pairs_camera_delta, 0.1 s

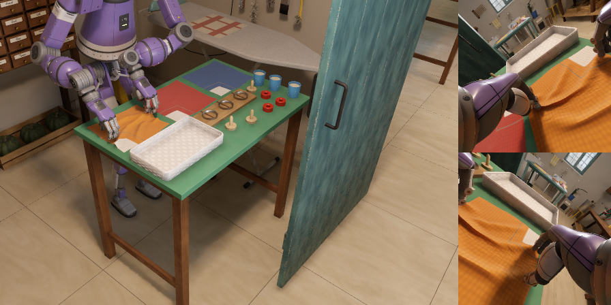R -474 -85 1738, -5 79 61, 79 41 -46, 55, tips 15 12 124, 21 82 125, 4 82 125, -13 82 122. L -350 -179 1861, -5 79 61, -79 -41 46, 0, tips 12 -59 117, 21 -48 122, 4 -66 125, -12 -57 122. Base. Camera 1853, 5 -79 -61

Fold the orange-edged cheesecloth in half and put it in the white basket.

R: position x=+3 y=+0 z=+2 rotation rx=+0.1 ry=-0.4 rz=+0.6 grip=-1 thumb thumb_x=+0 thumb_y=+0 thumb_z=+0 index index_x=+1 index_y=+0 index_z=+0 middle middle_x=+0 middle_y=+0 middle_z=+0 ring ring_x=+0 ring_y=+0 ring_z=+0 | L: position x=+0 y=+0 z=+0 thumb thumb_x=+8 thumb_y=-19 thumb_z=-13 index index_x=-2 index_y=+14 index_z=-7 middle middle_x=+1 middle_y=+10 middle_z=-4 ring ring_x=+0 ring_y=+0 ring_z=+0 | base forward=+0 left=+0 turn_left=+0.0
